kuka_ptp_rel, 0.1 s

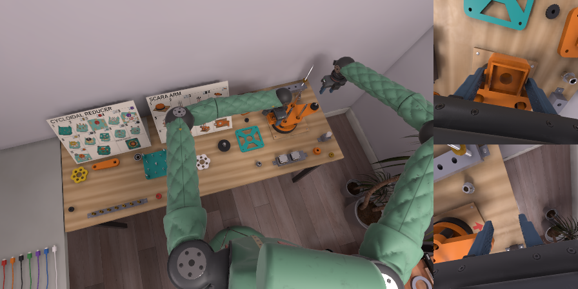R joints 95 36 -122 67 106 -65 14, 967 -355 166, 0 0 -100, 23 -97 0, 46. L joints 76 18 -95 85 -102 77 -1, 808 -84 119, 1 -4 -100, 94 34 0, 74. Torso joints 790. Base. Camera 170 178 1329, 35 3 -94, 8 -100 0

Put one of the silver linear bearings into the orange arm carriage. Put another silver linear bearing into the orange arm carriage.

R: PTP_REL {A1 -1.19, A2 -1.83, A3 0.63, A4 -1.72, A5 0.04, A6 -0.02, A7 2.06}
L: PTP_REL {A1 0.58, A2 0.18, A3 0.32, A4 0.56, A5 0.42, A6 0.60, A7 0.23}
